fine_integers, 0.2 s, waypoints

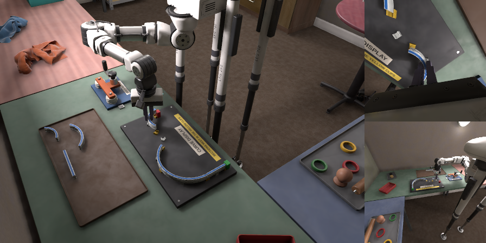R 553 186 61, 0 0 -100, 81 -58 0, 8. Base. Camera 971 872 809, -47 -55 -70, -77 64 1
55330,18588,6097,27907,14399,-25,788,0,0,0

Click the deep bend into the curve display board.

55330,18588,4897,28098,14171,76,0,4,11,6
